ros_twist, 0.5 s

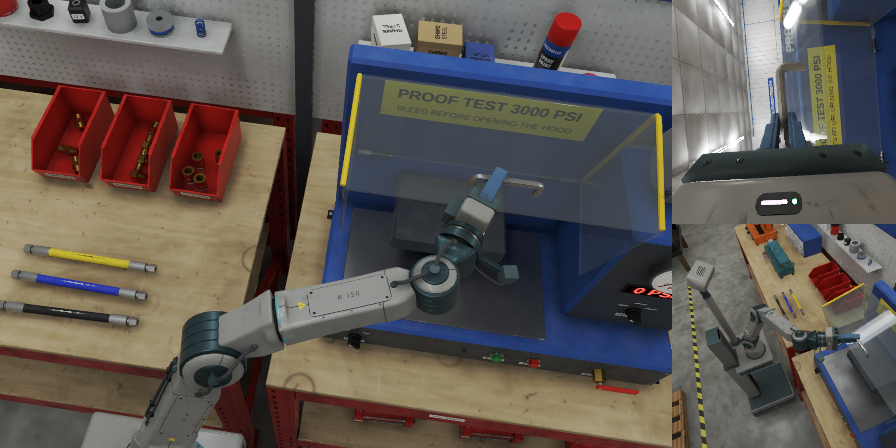R 507 -530 662, 91 -41 5, 5 0 -100, 12. Camera -91 -307 1418, 53 3 -85, 14 -99 5

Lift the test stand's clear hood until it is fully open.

twist: {linear: {x: 0.110, y: 0.002, z: 0.083}, angular: {x: 0.01, y: -0.01, z: 0.01}}
gripper: {position: 0.000}
